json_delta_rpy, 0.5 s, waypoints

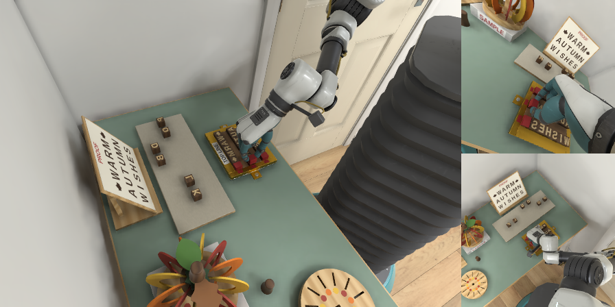R 260 -373 42, 1 4 -100, 86 -51 -1, 7, tips 16 32 124, 15 61 125, 7 45 62, -10 43 56, -22 42 51. Base. Camera 686 -211 597, -56 -29 -78, -55 83 8

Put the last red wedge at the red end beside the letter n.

{"arm": {"position": {"x": -0.4, "y": -0.1, "z": -7.7}, "grip": 0.00, "thumb": {"thumb_x": 0.9, "thumb_y": 11.6, "thumb_z": -3.2}, "index": {"index_x": 2.2, "index_y": -10.9, "index_z": -3.0}, "middle": {"middle_x": 0.0, "middle_y": 0.1, "middle_z": 0.0}, "ring": {"ring_x": -0.3, "ring_y": -0.6, "ring_z": 0.1}, "little": {"little_x": 0.4, "little_y": 0.0, "little_z": 0.1}}}
